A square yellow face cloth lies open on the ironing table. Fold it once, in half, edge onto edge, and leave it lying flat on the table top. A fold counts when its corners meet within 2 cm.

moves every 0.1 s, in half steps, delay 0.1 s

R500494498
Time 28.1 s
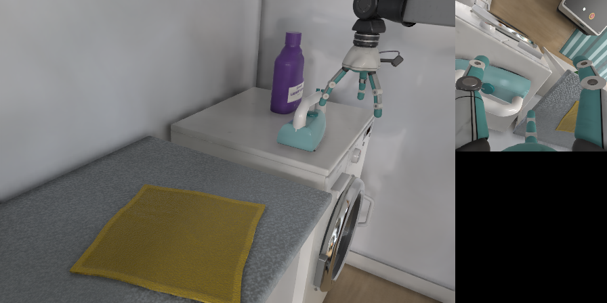C526 R584574480500600500447500415142t500418647i571541647m429541647e595512453

R497494497t500504500i497498500m503498500
R492494494t500507500i494496500m506496500
R485494489t500510500i492495500m508495500
R477494483500502500500t500510500i491495500m509495500
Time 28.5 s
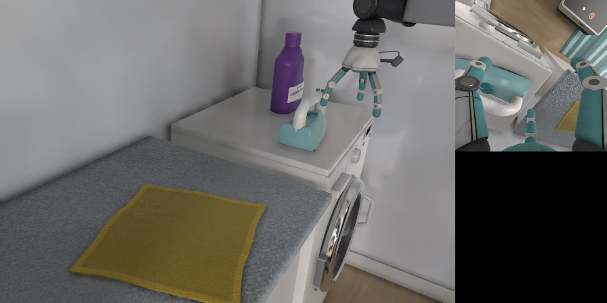C526 R584574480500600500447500415140t500422647i567539647m433539647e595512453

R469494477500504500500t500509500i491495500m509495500
R460494471500504500500t500507500i491495500m509495500
R450494465500504500500t500505500i491495500m509495500
R442494457500504500500t500505500i491495500m509495500
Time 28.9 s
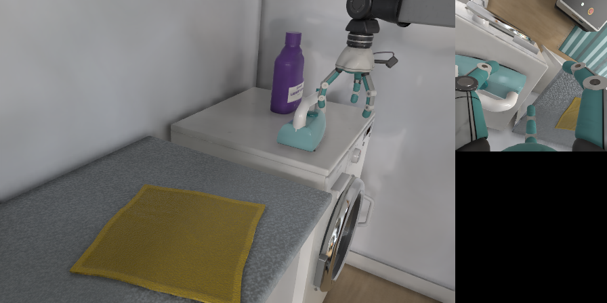C526 R579574476500600500445500416115t500434647i556532647m444532647e590512449

R434494450500506500500t500506500i491495500m509495500
R424496445500508500500t500507500i491495500m509495500
R417496438500508500500t500508500i490495500m510495500
R409496434500508500500t500508500i490494500m510494500
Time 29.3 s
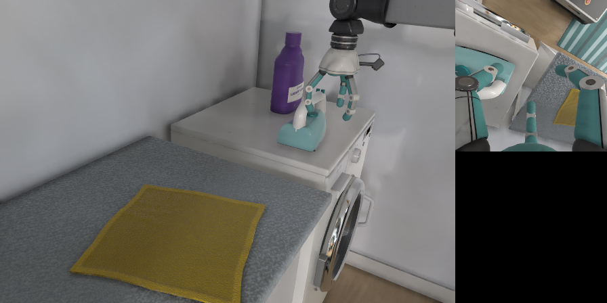C526 R564573465500600501441501419091t500442647i545526647m455526647e579512441

R407498430500508500500t500508500i490494500m510494500
R405498431498508500500t500508500i490494500m510494500
R405500431498508500500t500508500i490494500m510494500
R405500431498508500500t500509500i490494500m510494500
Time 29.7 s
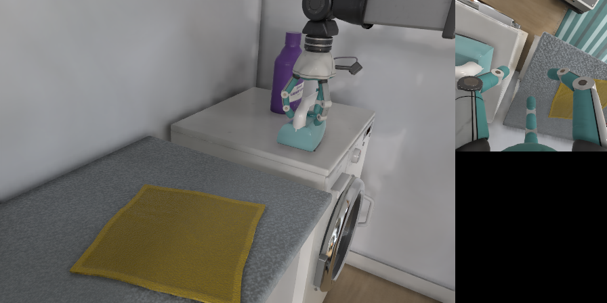C526 R546573451500600500437501422066t500452647i533519647m467519647e564512430

R407500430500508500500t500510500i490494500m510494500
R407502430500508500500t500511499i495497499m505497499
R405502431500508500500t500511499i495497499m505497499
R405504431498508500500t500511500
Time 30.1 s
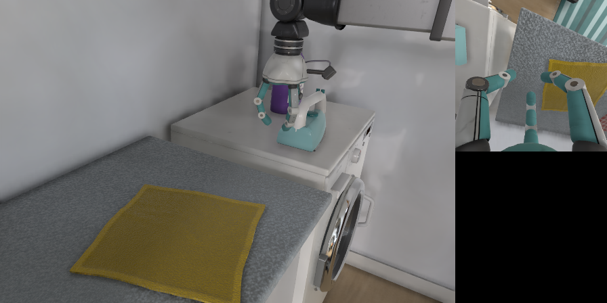C526 R527573437501600501433501426043t500465647i523513647m477513647e547512419

R405504431498510500500t500503499i495497498m505497498
R407506430500510502500t500512496i482490492m518490492
R407506430500508502500t500502500i500500501m500500501
R407506430500508500500t500502501
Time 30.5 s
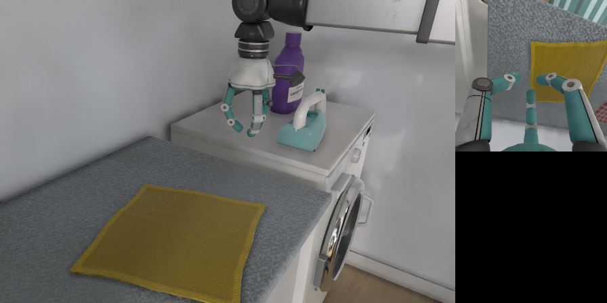C526 R508572424500600501428501431020t500476644i513507643m487507643e530512408

R405508431498508500500t500500501i503502502m497502502
R405510431500508500500t500501501i505503501m495503501
R407510430500508500500
R407510430500508500500
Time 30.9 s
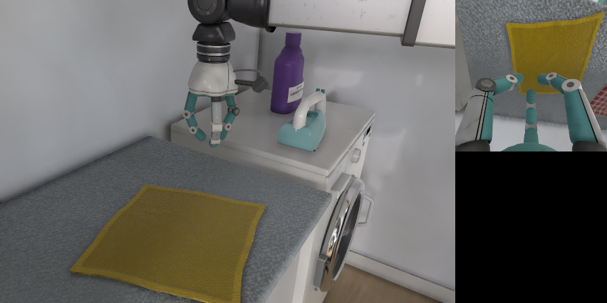C526 R490572410500600501424501435028t500476646i518511646m482511646e513512397

R407512430498508500500
R405512431498508500500
R405514431500508500500
R405514431500508500500
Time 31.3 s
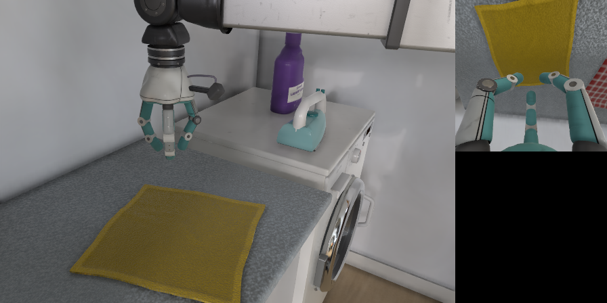C526 R474571398500600500421500439032t500476647i521512646m479512646e495512385

R409514434500508500500
R414516437500508500500
R423516441500508500500
R431518447500506500500
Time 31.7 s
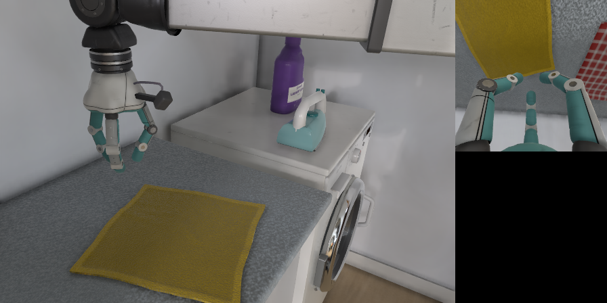C526 R453571383501600501417501444032t500476647i521512646m479512646e477512374

R440518457499506502500
R448518464
R459520469500504500500
R467520473
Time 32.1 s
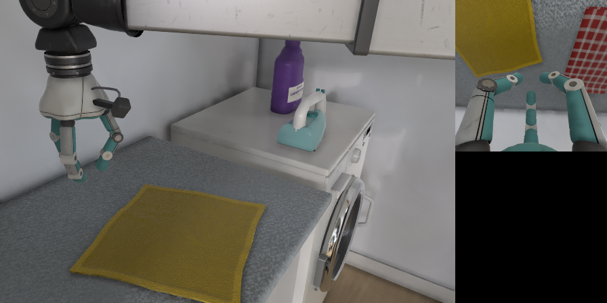C526 R443571375500600500415500447032t500476647i521512646m479512646e465512366

R475520482500502500500
R483520488
R492520492500502500500
hold
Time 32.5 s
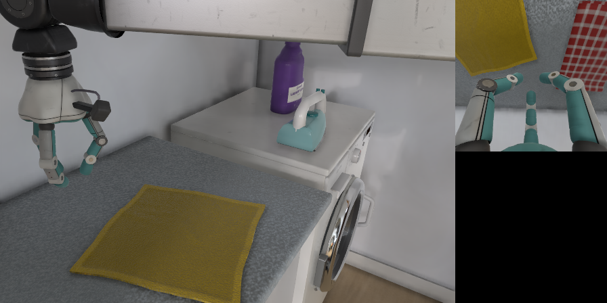C526 R438570371500600500415500448032t500476647i521512646m479512646e460512363

hold
hold
R498522499
R498528499
R498540499e526518537
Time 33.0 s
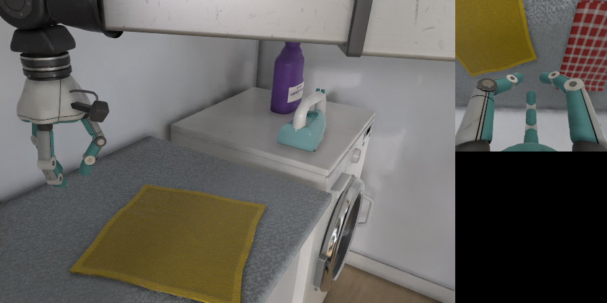C526 R438571371500600500414500448032t500476647i521512646m479512646e460512362

R498552499e526532537
R498566499e526540537
R500576498e526546537
R500584498e526548537
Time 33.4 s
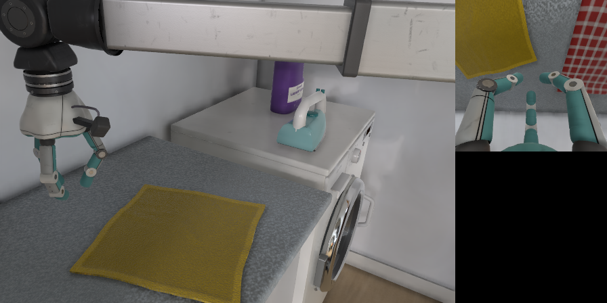C526 R437577371500600500414500448032t500476647i521512646m479512646e460517363

R500584498e526548537
R498582499e524548537
R498582499e523548535
R498582499e523548535
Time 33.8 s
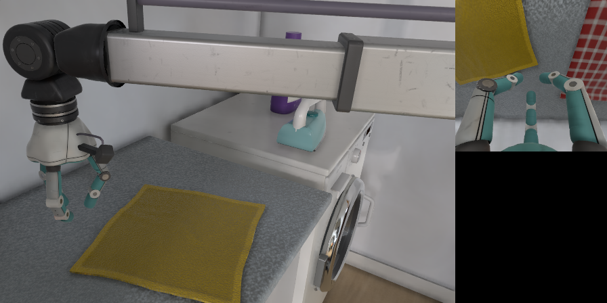C526 R437587371500600500414500448032t500476647i521512646m479512646e460527363

R500582498e525548535
R500580498e525548535
R500580498e525548535
R498582499e523548535
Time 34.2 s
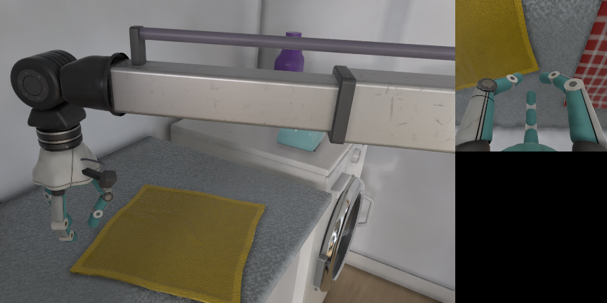C526 R438597371500600500414500448032t500476647i521512646m479512646e460537363

R498582499e523548534
R500580498e523548534
R500578498e525548533
R500568498e523548534
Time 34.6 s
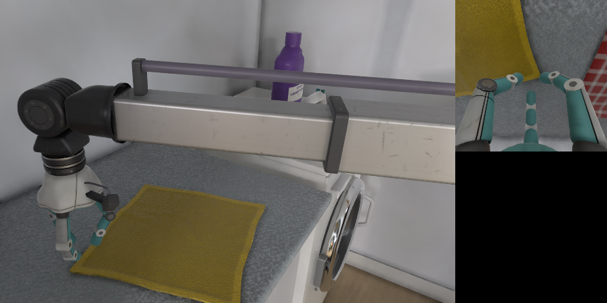C526 R438607371500600500414500448032t500476647i521512646m479512646e460547363

R498556499e523534534
hold
hold
hold
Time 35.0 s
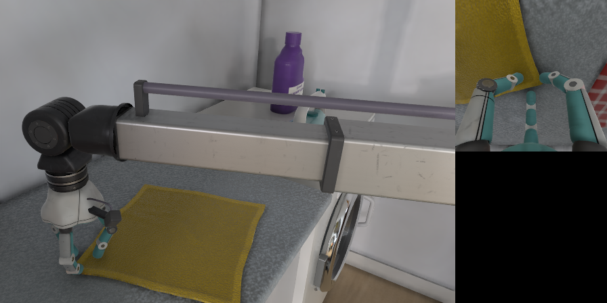C526 R437613371500600500414500448032t500476647i521512646m479512646e460554363

R496520499500496500500
R493520498500492500500
R491520498500490500500
R491522498500490500500
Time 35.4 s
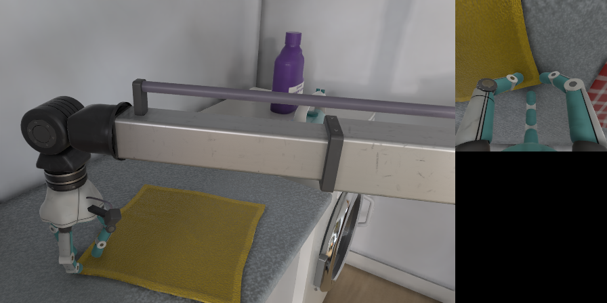C526 R437613371500600500416500445032t500476647i521512646m479512646e459554363

R493522498500492500500
hold
hold
hold
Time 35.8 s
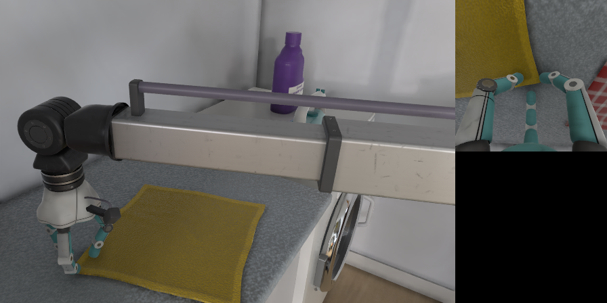C526 R436613371500600500419500442032t500476647i521512646m479512646e458554363

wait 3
R498524500
R498526500
R500528498
R500526498
R500528498
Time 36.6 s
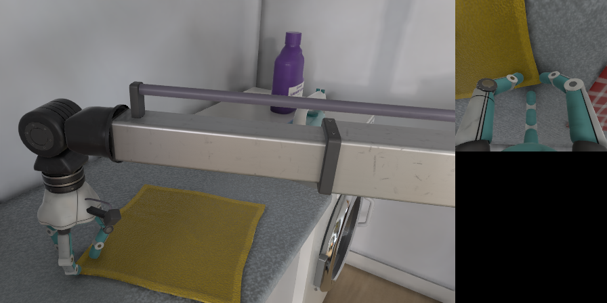C526 R436614371500600500419500442032t500476647i521512646m479512646e458555363

R498530499
R500532498
R500530498
R500530498
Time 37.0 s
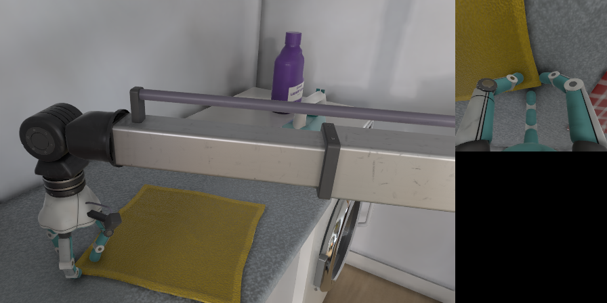C526 R436616371500600500419500442032t500477646i521512646m479512646e458557363

R497520497t500498500e522498530
R497518497t500497501
hold
Rt500498501
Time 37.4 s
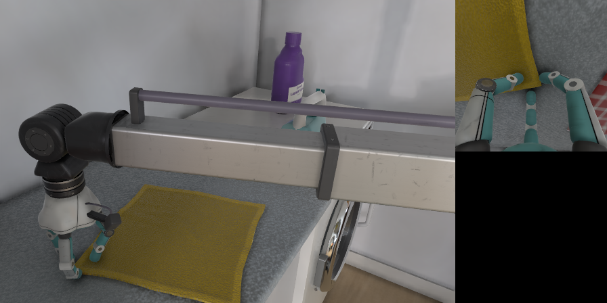C526 R436616371500600500419500442033t500476646i521512646m479512646e458557363

hold
hold
Rt500499501
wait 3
Rt500501500i499499500m501499500
R502522500t500505500i496498500m504498500
R502522501
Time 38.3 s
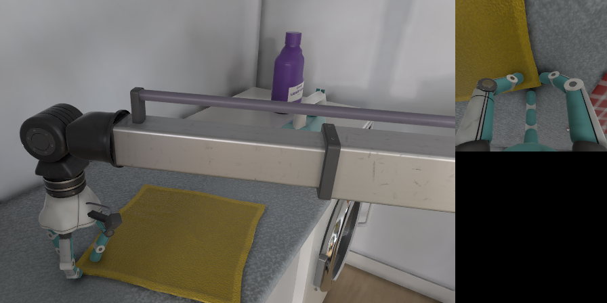C526 R436616371500600500419500442032t500476647i521512646m479512646e459557363

R502522501t500505500i496498500m504498500
R502522501t500505500i496498500m504498500
Rt500505500i496498500m504498500
R502522501t500505500i496498500m504498500
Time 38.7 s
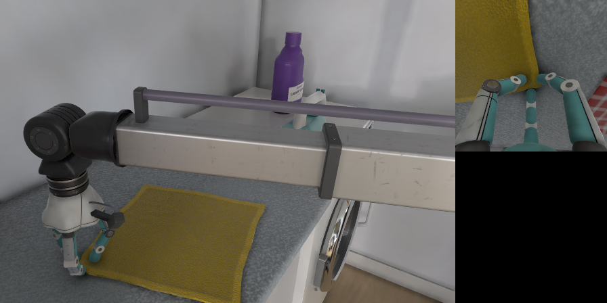C526 R437616371500600500419500442022t500482647i517510646m483510646e459557364

Rt500505500i496497500m504497500
R502520501t500505500i496497500m504497500
Rt500505500i496497500m504497500
R500522500t500505500i495497500m505497500
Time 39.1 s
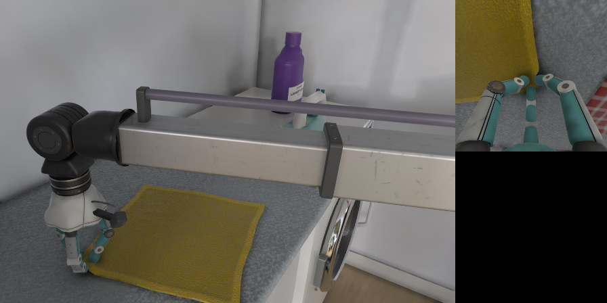C526 R438616372500600500419500442011t500488647i513508647m488507647e460557364

Rt500502500i494496499m505497500
Rt500501499i493495498m506497499
Ri497497498m507495499
R498522499m507495499
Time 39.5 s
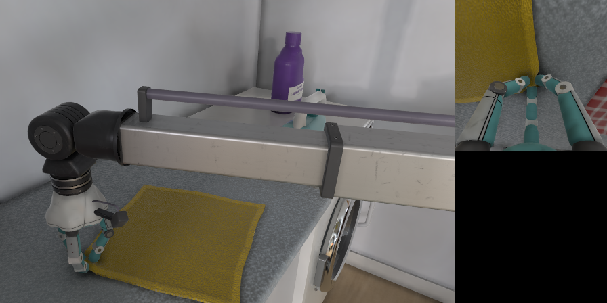C526 R438616372500600500419500442008t500488647i512508649m491507648e460557364

Rm506495499
Rt500507497i489493494m509493494
Rt500518490i475485483m523485481
Rt500528481i464479469m534479466
R500520498502500508500t500531478i462478464m537477461
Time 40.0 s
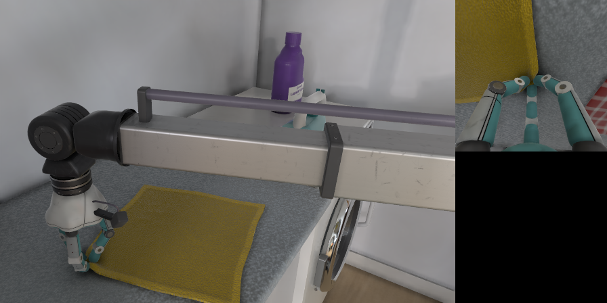C526 R438616372500600500419500442005t500489647i510506647m494505648e460557364

R501518498503500522500m536478462
R504514499504500534500
R505508503503500538500
R503502505504500540500
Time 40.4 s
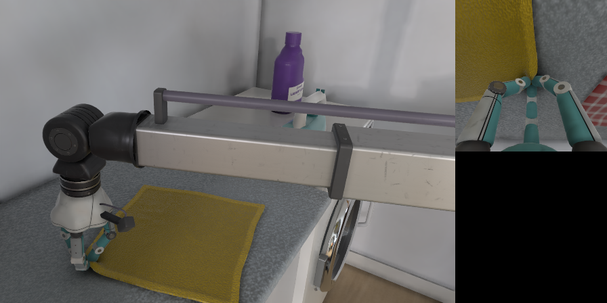C526 R438615372487599502419491442002t500490646i509505647m495505647e468557363

R504496509506500540500
R505492513506500540500
R508488517505500538500
R507484521505500538500i464480465
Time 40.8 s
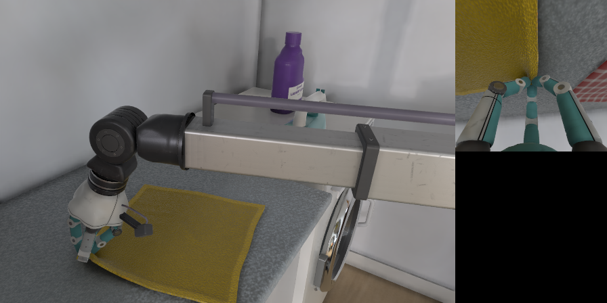C526 R438611374461592505425471441002t500490646i509505647m495505647e484557363

R508478523505500538500
R509474529505502538500
R511470534505502536500
R510474539498498532500
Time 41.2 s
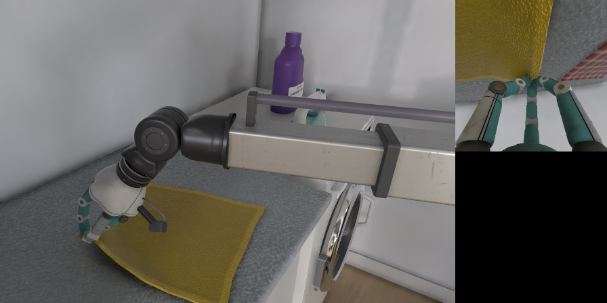C526 R439603379439579507434455440002t500490646i509505647m495505647e499557366

R510478539486492528500
R507482537477490522500
R507486537471488517500
R507490535470486512500t500528480
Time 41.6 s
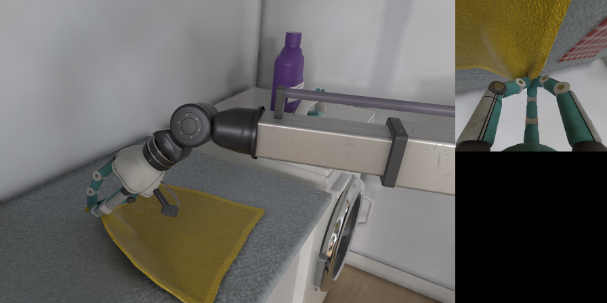C526 R441596386426567502445441441002t500491645i509505647m495505647e509557377

R507490537469484510500
R505492536468484506500
R505494536467484500500
R505498536466482496500
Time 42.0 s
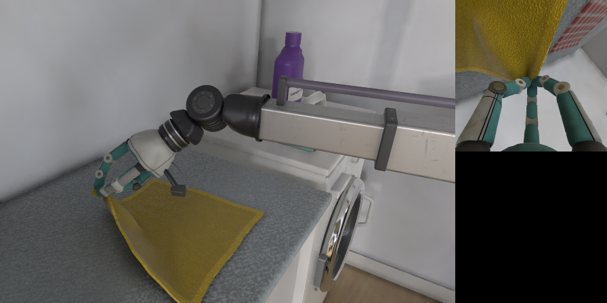C526 R443591394422558478456424452002t500491645i509505647m495505647e512557394

R505498536468482494500
R505502536470482489500
R505504536471482484500
R503508536473482482500
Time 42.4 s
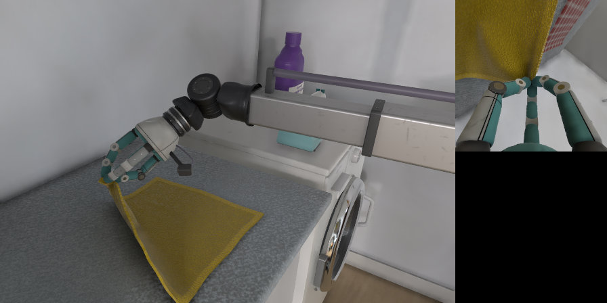C526 R444589401428554457458416465001t500491645i509505647m495505647e509557412

R503508536476482479500
R502512534478482477500
R505514536481482474500
R502514533485484475500
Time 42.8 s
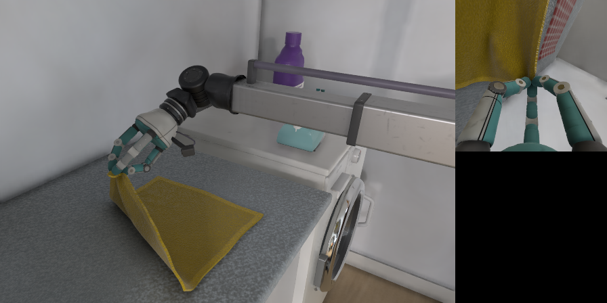C526 R446590408442554439450418474001t500491645i509505647m495505647e501557429

R502514524490488478500
R501512514494492485500
hold
hold
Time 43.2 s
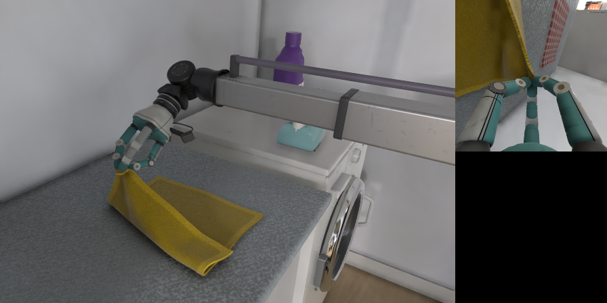C526 R447591413456557430440424476001t500491645i509504647m495505647e493557439

hold
R498506499
hold
hold
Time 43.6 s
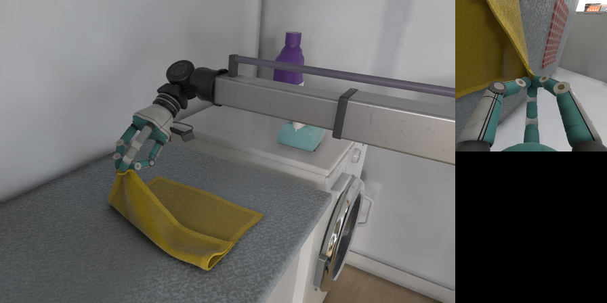C526 R447591413457557430440424476001t500491645i509504647m495505647e493557439

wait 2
R504512526506502499500
R511520553510502500500
R514528566514504499500
R512534559517504496500
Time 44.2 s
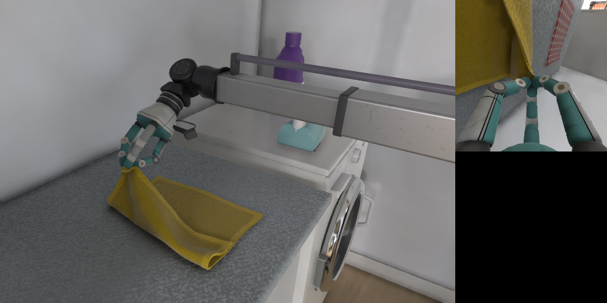C526 R448593420456560433439425473001t500491645i509504647m495505647e494557443

R513536552519504493500
R513536552521502493500
R510538547523502492500
R509538543522502490500
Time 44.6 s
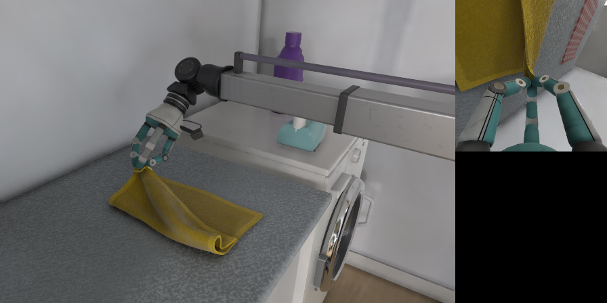C526 R451599432457570442436432465001t500491645i509504647m495505647e496557449

R508538539524502488500
R507536537524502488500
R504530526520502489500
R502524518515502492500
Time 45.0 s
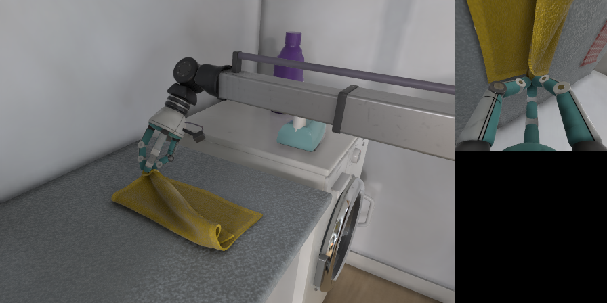C526 R453606440462581455431443456001t500491645i509504647m495505647e495557450

R500514508
R499508502503500497500
hold
hold
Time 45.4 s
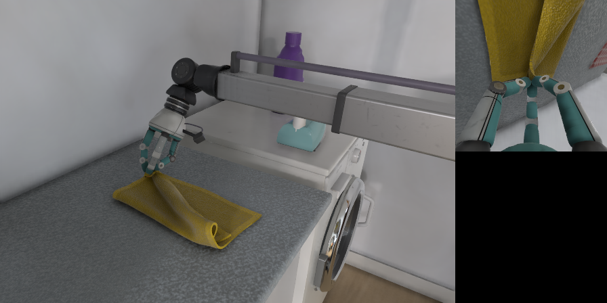C526 R453608442464584459429447454001t500491645i509504647m495505647e494557449

R500504498
hold
R500504500
R500504508
R502504518
R500504516
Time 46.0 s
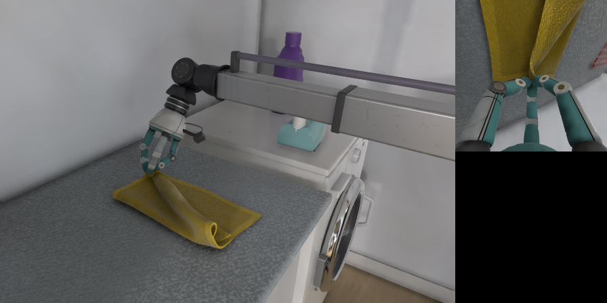C526 R453608443464584459429447454001t500491645i509504647m495505647e494557450

R500504506i465480466m535478463
Rt500517489i475486479m524484477
Rt500494498i499500495m498499494
Rt500478501i518511500m478510499
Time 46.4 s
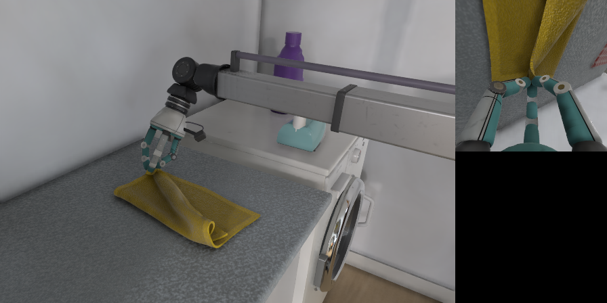C526 R454608445464584459429447454002t500490645i509505646m494505647e494557452

Rt500474502i522515501m475513500
Rt500479502i521514502m477513502
Rt500492501i510506501m489506501
Rt500499500m497502501
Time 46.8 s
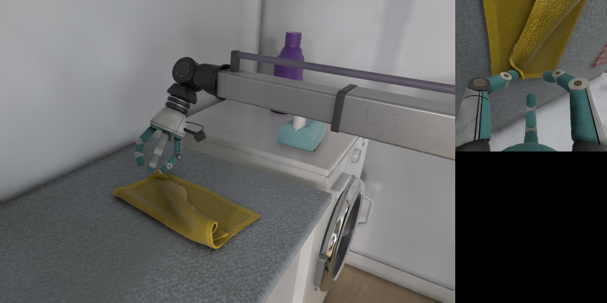C526 R454608445464584459429447454051t500465646i528517646m471516646e494557452

R501502496499500502500i500500501
R512488489492498510500t500501500
R525472477484496520500t500501500
R546466460483492525500
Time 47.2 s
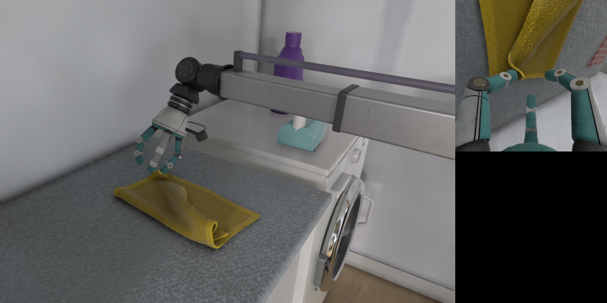C526 R455606444461581456432442455053t500465647i530517647m470517647e496557452

R560470442487490524500t500502500i498499500m502499500
R569478429495488520500t500505500i495497500m505497500
R574484424498488517500t500505500
R576490424501486514500t500505500i495497500m505497500
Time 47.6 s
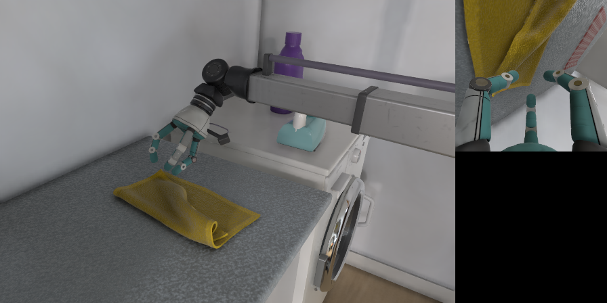C526 R467600432453571447445430455046t500469647i527516647m473516647e512557447

R576496424505486511500t500505500i495497500m505497500
R576502424509486510500t500501499i498499499m502499499
R575506422510488508500t500507498i490494496m510494496
R575512422514488505500t500501500i499499500m501499500
